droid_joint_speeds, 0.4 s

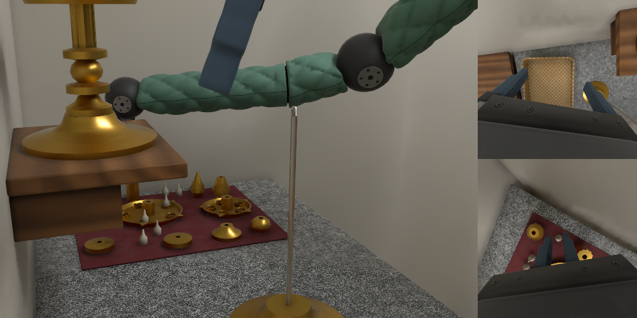R joints 36 27 -6 48 16 -67 29, 923 -668 818, 25 -22 -94, -65 -76 0, 21. L joints 51 33 -51 109 42 -102 41, 803 141 1154, 35 5 -93, -19 -97 -13, 110. Torso joints 916. Base. Camera 876 545 1205, -20 -94 -27, -98 21 0

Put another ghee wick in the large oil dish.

[0.05, -0.04, -0.01, -0.19, -0.01, 0.15, -0.03, 0.81, 0.00, 0.00, 0.00, 0.00, 0.00, 0.00, 0.00, 0.00, 0.000, 0.000, 0.000, 0.000]
